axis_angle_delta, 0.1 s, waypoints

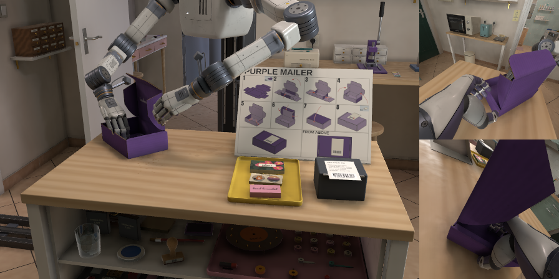R 549 42 18, -6 3 -100, 19 98 2, 65, tips 15 7 124, 20 85 125, 4 90 125, -13 86 121, -27 88 109. L 512 273 139, -22 -63 -75, -94 34 -1, 46, tips 15 -20 124, 21 -85 125, 3 -77 125, -12 -77 122, -27 -79 109. Base. Camera 1351 1331 541, -65 -68 -34, -72 70 -1

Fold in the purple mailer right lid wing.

right position: -0.5 -1.6 -2.6; rotation: -0.83 0.55 -0.09 5.5; gripper: 5.1; thumb: 0.0 0.0 0.0; index: 0.1 0.0 0.0; middle: 0.1 -2.7 -0.2; ring: 0.0 0.0 0.0; little: 0.0 0.0 0.0
left position: 0.8 1.0 0.3; rotation: 0.58 -0.08 -0.81 3.6; gripper: 4.8; thumb: 0.0 0.4 0.0; index: 0.0 0.4 0.0; middle: 0.0 -0.1 0.0; ring: 0.0 -0.1 0.0; little: -0.1 -0.1 0.0
base: 0.0 0.0 0.0
